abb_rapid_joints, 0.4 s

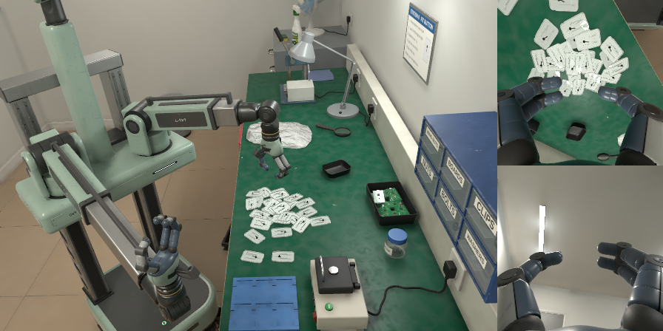R joints 1 76 259 0 104 -62, 708 -176 1194, 0 0 100, -47 88 -1, 46, tips 0 -32 130, 12 30 130, -12 31 131. L joints 29 96 61 0 -96 -30, 470 399 925, 0 0 -100, -100 3 0, 48, tips 0 33 129, 12 -32 130, -12 -32 131. Torso joints 607. Camera 1337 -422 1738, -65 53 -54, 67 73 -9
T_ROB_R: MoveAbsJ [0.6,75.8,259.2,-0.3,104.5,-61.6], vmax, fine, tool0;
T_ROB_R: g_MoveTo 46.2;
T_ROB_R: Set_thumb [0.0,-32.5,129.6];
T_ROB_R: Set_index [11.5,30.4,130.3];
T_ROB_R: Set_middle [-11.5,31.2,130.9];
T_ROB_L: MoveAbsJ [28.6,96.3,61.1,0.1,-96.3,-30.4], vmax, fine, tool0;
T_ROB_L: g_MoveTo 47.6;
T_ROB_L: Set_thumb [0.0,33.0,129.1];
T_ROB_L: Set_index [11.5,-31.6,130.5];
T_ROB_L: Set_middle [-11.5,-31.7,131.0];
Set_torso [607.1];

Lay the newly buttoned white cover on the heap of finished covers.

Stop;
